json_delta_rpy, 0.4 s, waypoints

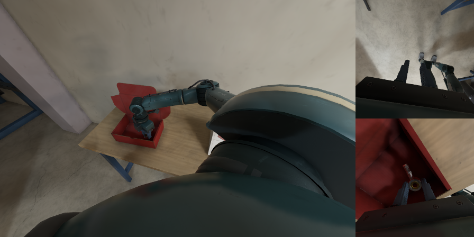R 489 -225 58, -1 1 -100, -99 -12 1, 33. L 324 337 173, 0 -1 -100, 0 -100 1, 29. Base. Head -46 46. Camera 85 -58 602, 48 -50 -72, -72 -69 0

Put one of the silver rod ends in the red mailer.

{"right": {"position": {"x": -0.9, "y": 0.6, "z": -37.8}, "rotation": {"roll": -0.3, "pitch": -0.3, "yaw": 0.1}, "grip": 0.39}, "left": {"position": {"x": -0.2, "y": -0.3, "z": 0.3}}, "base": {"forward": 0.1, "left": 0.2, "turn_left": 0.0}, "head": {"pan": 0.1, "tilt": 0.0}}
